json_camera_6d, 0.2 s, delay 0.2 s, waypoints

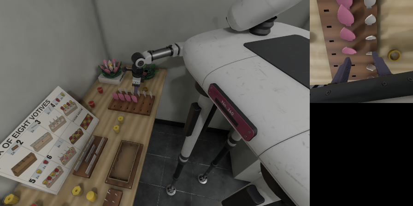R -124 -91 983, -15 66 74, 3 -74 67, 51. Base. Camera 768, 0 -67 -74
{"arm": {"position": [-0.124, -0.091, 0.983], "rotation": [-0.989, -0.122, -0.086, 0.033, -0.742, 0.669], "gripper": 0.051}, "base": [0.000, 0.000, 0.000]}

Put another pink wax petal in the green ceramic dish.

{"arm": {"position": [-0.134, -0.047, 0.981], "rotation": [-0.970, -0.243, 0.031, 0.202, -0.720, 0.664], "gripper": 0.051}, "base": [0.000, 0.000, 0.000]}
